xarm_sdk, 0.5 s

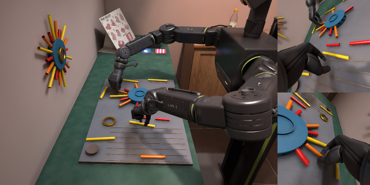R 613 -131 34, 0 0 -100, 39 92 0, 0, tips 13 30 105, 13 47 105, 6 37 56, -8 35 50, -18 35 45. L 475 165 68, -1 2 -100, -62 79 2, 9, tips 13 -24 104, 13 -55 106, 6 -36 62, -9 -35 54, -18 -32 50. Base. Camera 480 808 635, 2 -84 -55, -100 -2 0
right.set_servo_cartesian([613.3, -130.5, 33.9, -179.7, 0.0, 157.3])
right.set_gripper_position(1)
right.move_thumb(13.2, 29.6, 104.7)
right.move_index(13.5, 47.4, 105.0)
right.move_middle(5.6, 37.1, 56.0)
right.move_ring(-8.2, 35.0, 49.7)
right.move_little(-18.0, 34.6, 44.7)
left.set_servo_cartesian([475.2, 165.0, 68.4, 179.0, 0.2, -141.9])
left.set_gripper_position(99)
left.move_thumb(12.7, -23.7, 104.3)
left.move_index(12.7, -55.0, 105.8)
left.move_middle(5.6, -36.4, 62.0)
left.move_ring(-8.6, -34.8, 54.3)
left.move_little(-18.1, -32.5, 49.6)
base.move(0.0, 0.0, 0.0)

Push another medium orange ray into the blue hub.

right.set_servo_cartesian([613.6, -130.6, 33.8, -179.7, 0.0, 157.2])
right.move_thumb(14.5, 35.4, 102.2)
right.move_index(14.2, 41.8, 103.2)
right.move_middle(5.6, 37.0, 56.2)
right.move_ring(-8.3, 35.1, 49.6)
right.move_little(-17.8, 34.6, 44.6)
left.set_servo_cartesian([448.8, 294.3, 51.5, 180.2, 0.0, -178.4])
left.set_gripper_position(98)
left.move_thumb(12.7, -23.5, 104.9)
left.move_index(12.5, -54.2, 105.8)
left.move_middle(5.5, -36.7, 61.7)
left.move_ring(-8.6, -33.8, 55.2)
left.move_little(-17.8, -32.5, 49.6)
base.move(-0.1, 0.1, 0.0)
